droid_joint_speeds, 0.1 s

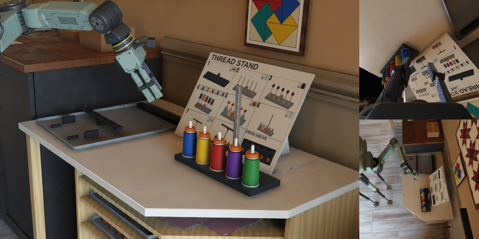R joints -53 98 78 133 103 73 -31, 670 -157 199, 47 -28 -84, 76 61 23, 42. Torso joints 600. Base. Camera -231 -1182 538, 67 68 -30, 72 -69 2

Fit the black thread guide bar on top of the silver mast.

[-0.39, -0.08, 0.06, -0.33, -0.58, 0.05, 1.46, 0.65, 0.000, 0.000, 0.000, 0.00]
